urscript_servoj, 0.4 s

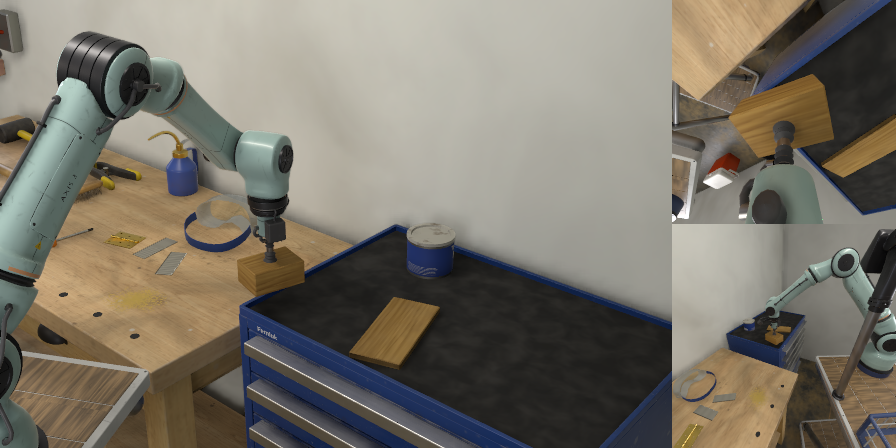R joints -67 38 10 94 -8 49 131, 487 489 1054, 0 0 -100, 77 64 0, 0. Camera 955 -852 1795, -23 87 -43, 97 25 -1
servoj([-1.1708, 0.6558, 0.1781, 1.6457, -0.1473, 0.8550, 2.2820])
rq_move(255)

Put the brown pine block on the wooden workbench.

servoj([-1.3143, 0.6140, 0.2109, 1.7174, -0.1637, 0.8265, 2.3509])
